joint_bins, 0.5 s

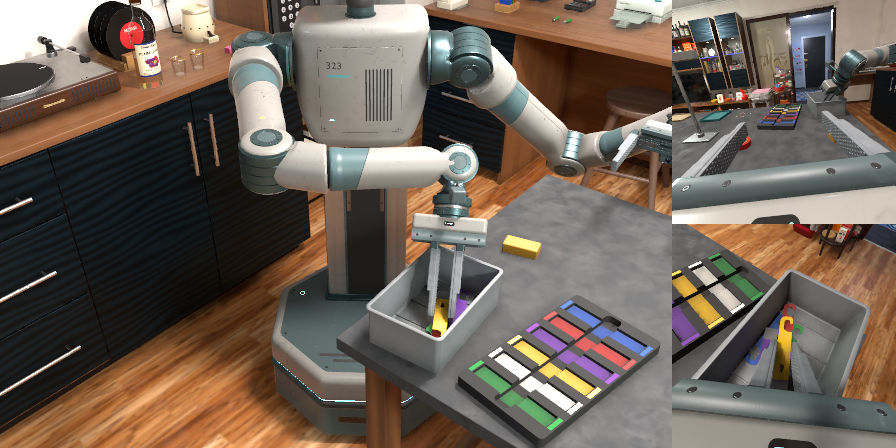R joints 85 -7 -92 88 -133 98 103, 654 163 33, 63 -10 -77, -16 -99 -1, 23. L joints -22 38 69 110 120 -78 133, 383 577 156, 83 -55 -7, -55 -83 3, 128. Torso joints 565. Camera 1592 73 837, -83 -8 -55, -7 100 -4

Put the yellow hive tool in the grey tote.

128 128 128 127 128 128 127 79 128 128 128 128 128 128 128 255 128
